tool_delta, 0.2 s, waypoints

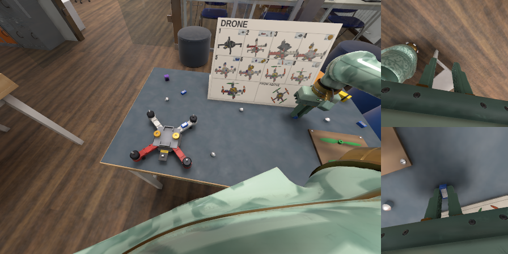R 448 420 335, 1 100 0, -97 1 25, 13. L -606 316 77, 0 100 0, -37 0 93, 31. Base. Head -20 57. Camera 438, 0 84 54, 100 0 0

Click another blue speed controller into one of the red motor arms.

R500500490500500500487 L500500500 B500500500
